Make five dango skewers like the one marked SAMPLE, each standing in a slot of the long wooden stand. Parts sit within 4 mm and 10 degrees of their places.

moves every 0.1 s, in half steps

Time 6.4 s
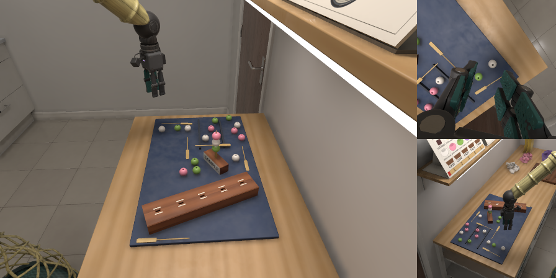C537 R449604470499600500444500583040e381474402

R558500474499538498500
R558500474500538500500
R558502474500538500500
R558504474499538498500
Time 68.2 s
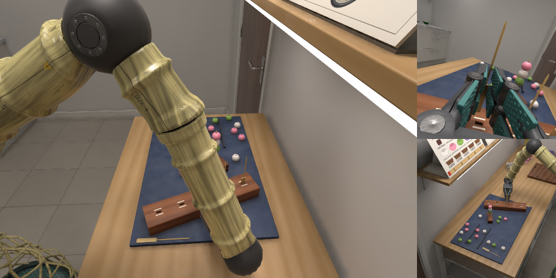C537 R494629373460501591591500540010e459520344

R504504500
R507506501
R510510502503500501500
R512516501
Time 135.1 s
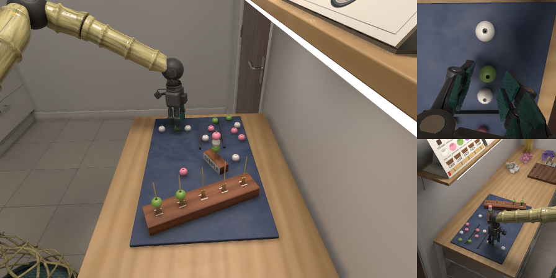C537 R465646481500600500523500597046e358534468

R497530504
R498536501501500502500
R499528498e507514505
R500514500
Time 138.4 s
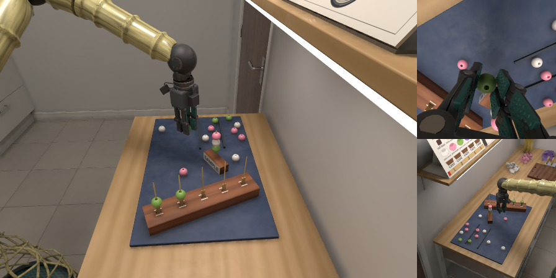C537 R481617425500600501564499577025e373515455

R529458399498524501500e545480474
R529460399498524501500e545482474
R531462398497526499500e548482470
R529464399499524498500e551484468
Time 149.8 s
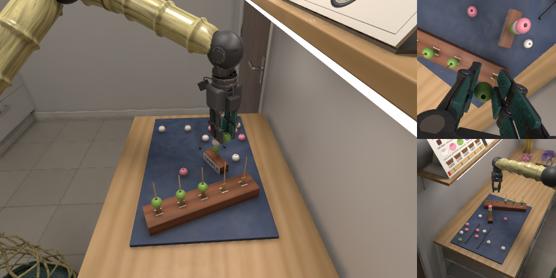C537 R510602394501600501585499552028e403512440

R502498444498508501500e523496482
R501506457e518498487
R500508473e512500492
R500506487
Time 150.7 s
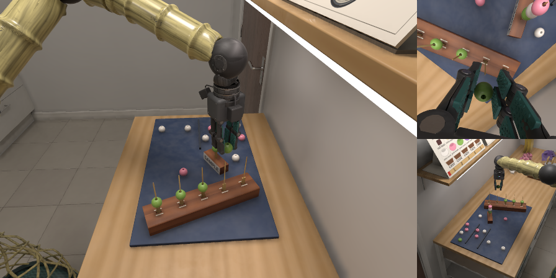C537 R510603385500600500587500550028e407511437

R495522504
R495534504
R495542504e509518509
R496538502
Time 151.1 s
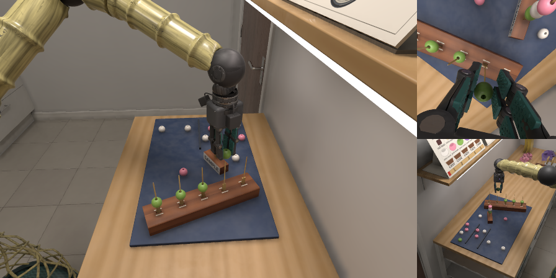C537 R510611386500600500587500550028e408514438

R499528503
R498526501
R497532499
R497550499e516520506
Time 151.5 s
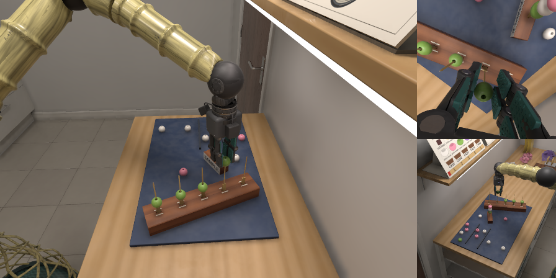C537 R510617386500600500586500550028e410516439

R498564501e521528507
R500570500e525530506
R499566498e522528505
R497550499
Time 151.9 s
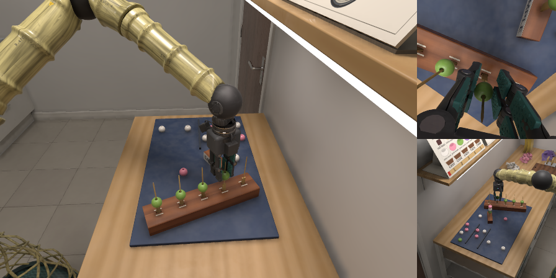C537 R510632386500600500587500550028e415522440

R498530501
R498512501
hold
hold
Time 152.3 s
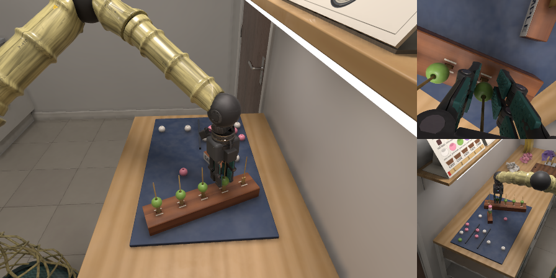C537 R510636386500600500587500550028e417524440

hold
R498498501500500500516
hold
hold
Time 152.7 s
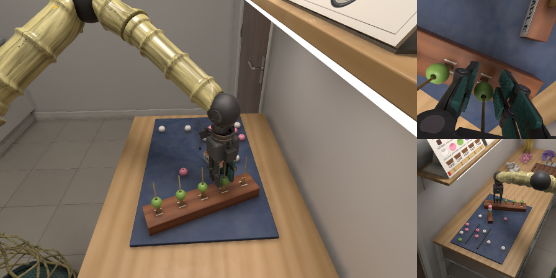C537 R510636387500600500587500550043e417524440

hold
R499498498
R499486498
R498468501
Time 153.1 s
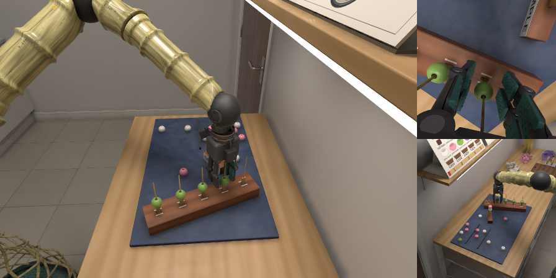C537 R510636386500600500587500550044e416523440

R498438501e479478499
R498416501e472472498
R499408503e471468496
R499412512500498500500e471468496
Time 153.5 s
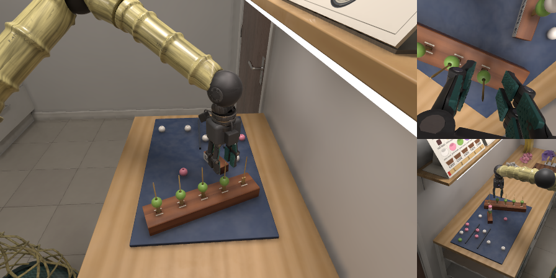C537 R510619387501600500587499550044e411517439

R503428534501492502500e470478503
R506448559498488501500
R510472584498484501500
R512488603500480500500e477508520
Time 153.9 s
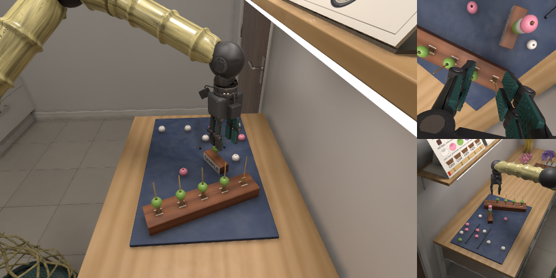C537 R511608399500600500582500557044e404514441

R512498607500478500500e481516525
R511508606500478500500e485520525
R511514606502480499500e491522522
R511520606503480501500e494526521
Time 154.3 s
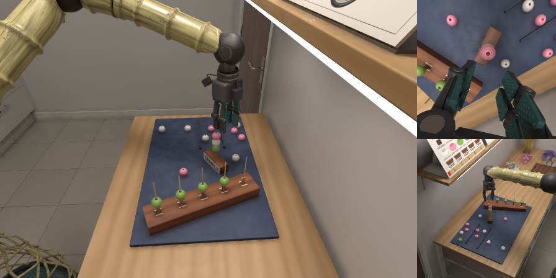C537 R514609422500600499572500570044e401519447

R511524606503478501500e498528519
R513526605502478499500e501530520
R512528603502478499500e504532518
R512530603502478499505e506532517
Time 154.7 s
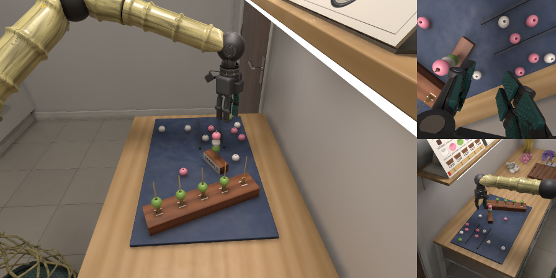C537 R516614442500600499561501579044e401526452

R511534601502480499500e511536517
R512536603502480499500e512540516
R511540601502478499497e516544514
R512540599502478499500e520546513
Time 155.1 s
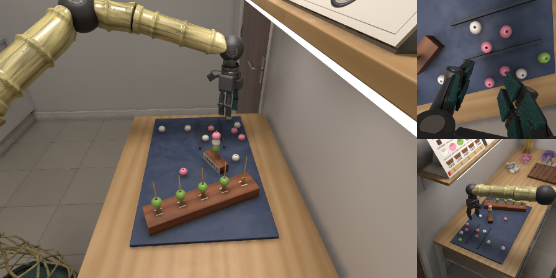C537 R519623467500600499546501589046e403535455

R511542597502480499500e523550511
R511544595502480499500e527552509
R511546590502480499500e528552507
R511544582502482499500e529552504
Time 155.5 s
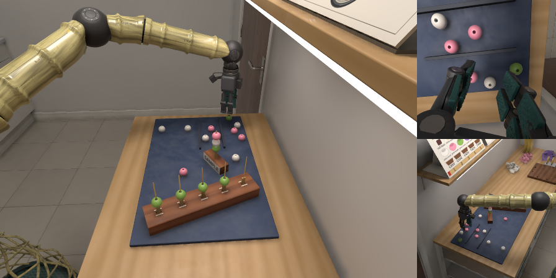C537 R522632488499600499531502595046e409547458

R509544569502486499500e526552503
R507540556502492499500e523548502
R504536540504496498500e519538502
R502532528e512530503
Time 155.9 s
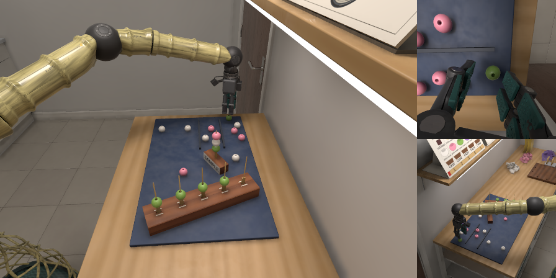C537 R523640500499600498524502597046e414558458

R503524514
R501514506
hold
R499500498
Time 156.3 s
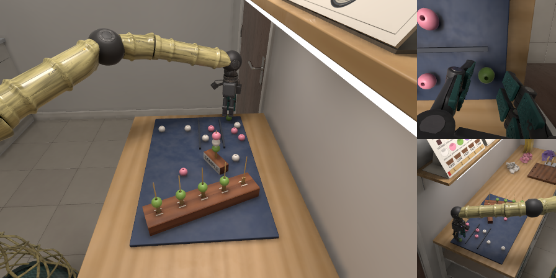C537 R523645503500600500524500597046e415561458

hold
hold
R500508500
R500516500
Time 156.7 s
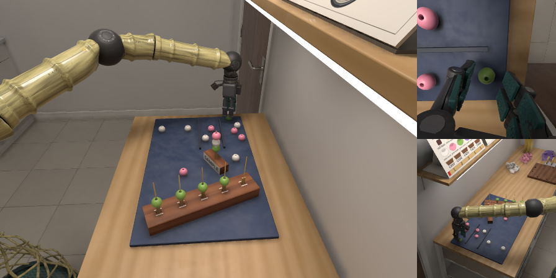C537 R524647503500600500524500597046e415561458

R502528499
R500534500501500502500
R500530500
R498516501
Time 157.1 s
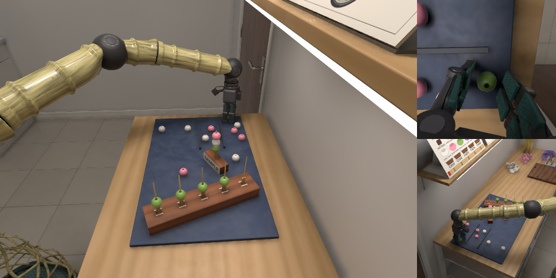C537 R524653503499600500524500597046e417565458

hold
R497498499
R499498498500498500475
hold
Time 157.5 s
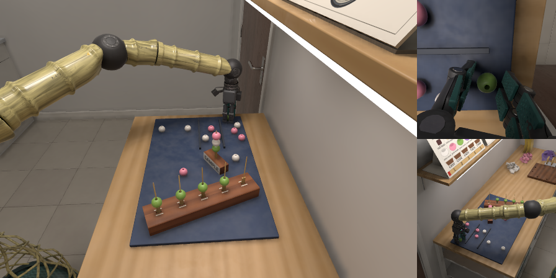C537 R524653503499600500524500597044e417565458

hold
R498498501
hold
R498498501499502498494
hold
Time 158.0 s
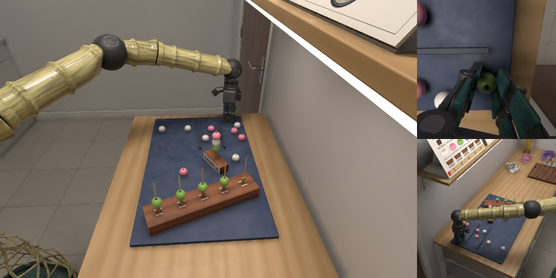C537 R524654503499600500524500597025e417565458

R497498499500500500500
R499498498
R499496498
R499486498
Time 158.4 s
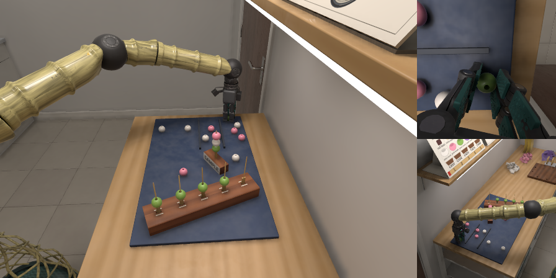C537 R524653503499600500524500597025e417565458

R497470495
R499450474500502500500e487468500
R500438449500506500500
R502438426500514500500
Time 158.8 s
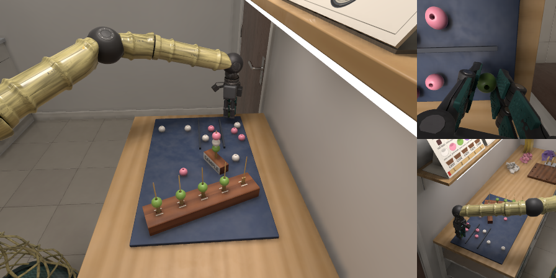C537 R524645497500600500526500597025e414557458

R503438414498518501500
R502444408498520501500e482446491
R501448406498522501500e482452491
R500450404498524501500e489452487
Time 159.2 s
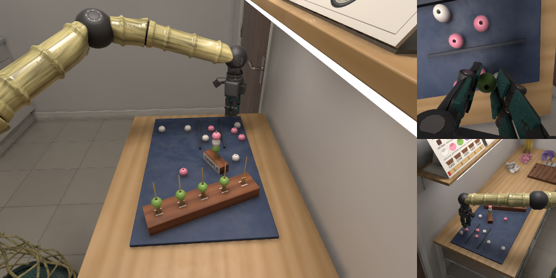C537 R525632478500600501540499592025e411544456

R502452403498524501500e492454484
R503454401498522501500e496458482
R503456401498522501500e498462481
R503458401498522501500e501464479
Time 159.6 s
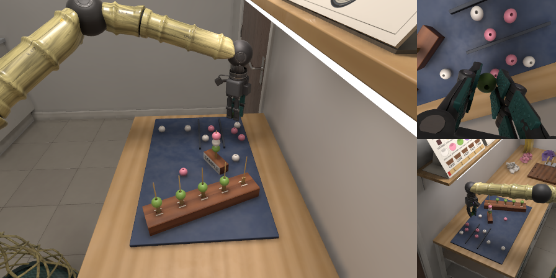C537 R526623457499600501555500583025e409534452

R503458401498522501500e503466479
R502460399498524501500e505468478
R502460399498524501500e507470477
R502462399498522501500e510474475
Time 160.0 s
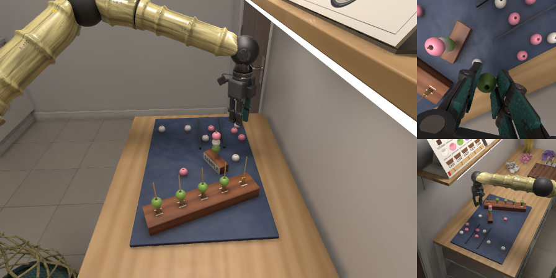C537 R526614435499600501569500573025e411527447

R503462401500522500500e512474474
R502466399499522498500e514476473
R502466399497522499500e517478472
R503472405498520501500e520484473
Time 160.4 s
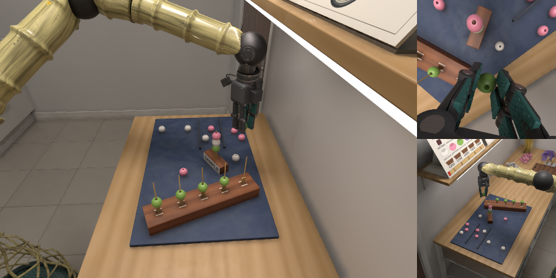C537 R527607416500600501578499562025e414521440

R502476412498518501500e521484474
R502482421498514501500e517488476
R501486433500510500500e516490479
R501492446
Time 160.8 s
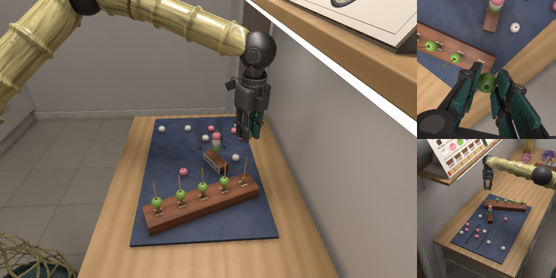C537 R528603396499600501586500551025e418518435

R500498458
R498504472498502501500
R498506487
R498504496
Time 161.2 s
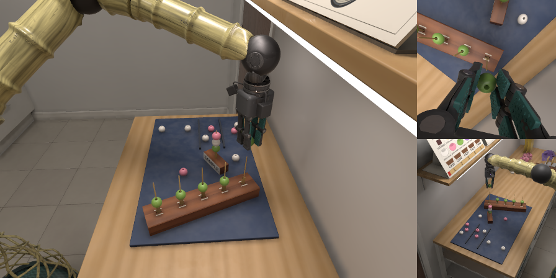C537 R528603389499600500587501550025e420517432

hold
hold
hold
R498510501499500498500
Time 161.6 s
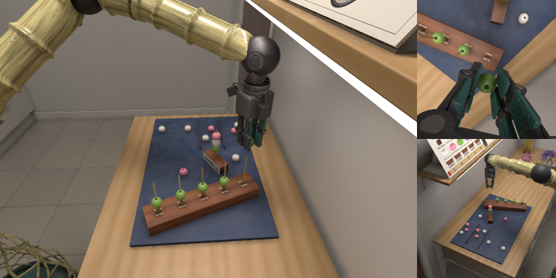C537 R528604389499600500587501550025e420517432

R498522501
R496536502e504516509
R498542501501500497500e506518508
R498536501e505514506
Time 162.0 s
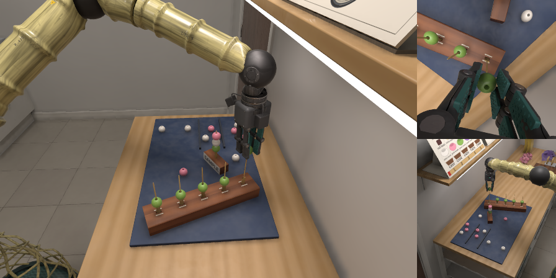C537 R528612389501600500587500550025e421520434

R498526501
R498524501
R496532502
R495548504
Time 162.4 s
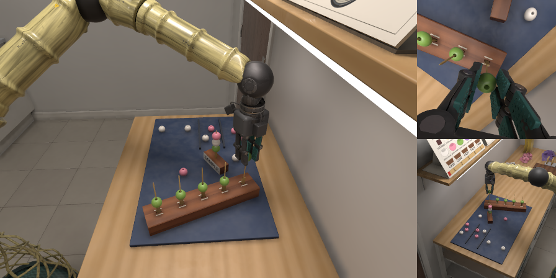C537 R528619390501600500587499550025e422522434

R496564506e513528509
R497568504e516534510
R499566503e517530507
R498548501e514520502
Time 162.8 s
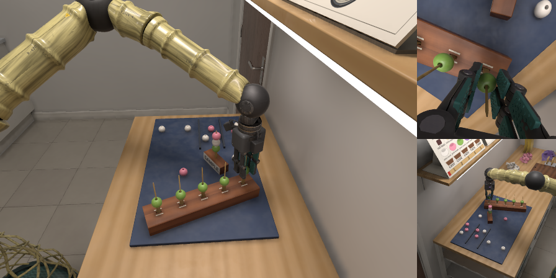C537 R528634391500600500587500550025e426529436

R497530499e509512500
R496512497
R497502499
R498498501
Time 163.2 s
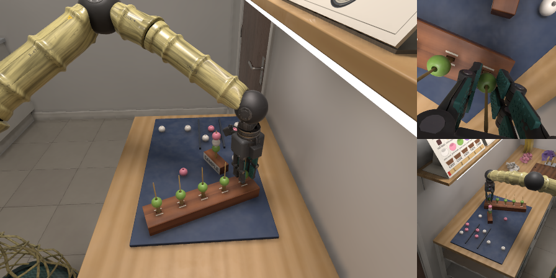C537 R528636390501600500587499550025e427530436

hold
R498498501500500500518
hold
hold
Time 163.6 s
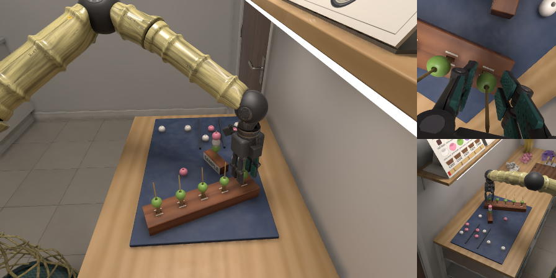C537 R527636390501600500587499550044e427530436

hold
R500496500
R500484500
R497468499
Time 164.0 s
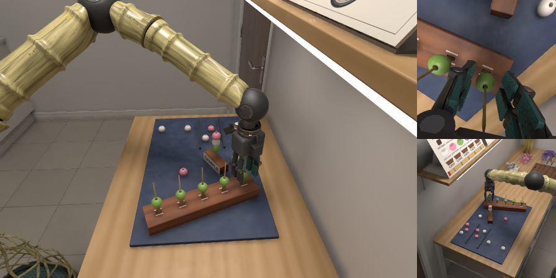C537 R528634390501600500587499550044e427530436

R497438499e484476499
R497414499e479470497
R498410505e476468496
R499420512500502500500e478474500
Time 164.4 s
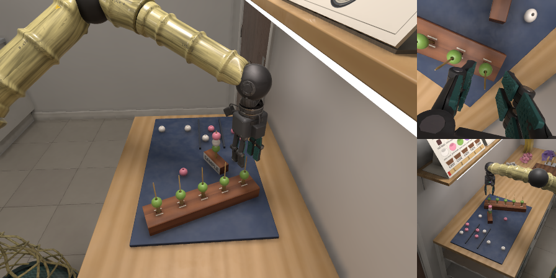C537 R527617391501600500587499550044e422523435

R502440537500508500500
R503464565501512502500
R503488589498516501500e477524536
R505504602500518500500e479538544
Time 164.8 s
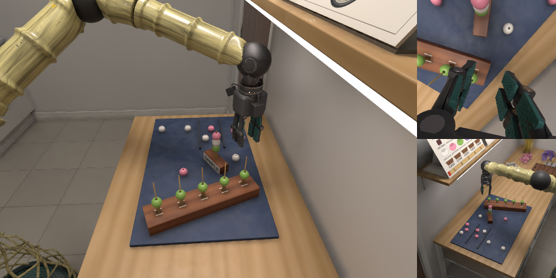C537 R528611403501600500591500542044e417524440

R507516610500520500500e483542542
R506522608500520500500e486540536
R505528607502520499500e488544535
R504530605503520501500e491546531
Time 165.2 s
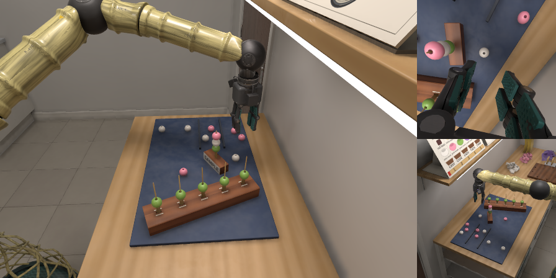C537 R530616430500600500596500526044e414533448

R504532605503520501500e493546528
R506536604502520499505e494546525
R505538602502520499500e498548523
R504540600502520499500e502550521
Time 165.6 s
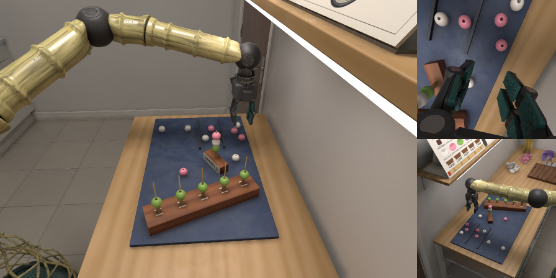C537 R531624452500600500599500511049e413544454

R504542600502520499500e504550518
R506544599502520499500e507554514
R505544593502520499500
R503544585502518499500
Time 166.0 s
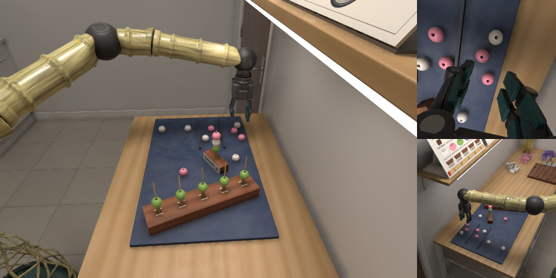C537 R532634473499600499600501496049e414556458

R503542574502514499503
R503538561502510499503
R502534546502506499495e512534501
R502528532e507528501
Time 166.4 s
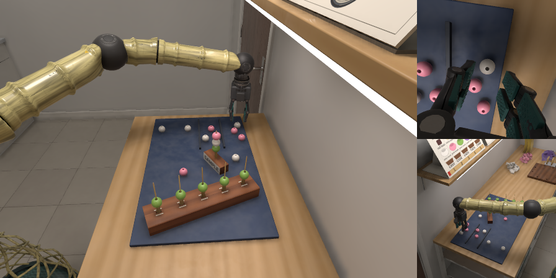C537 R533643485499600499599501490046e417565458

R502520519e504520500
R502512508
hold
hold
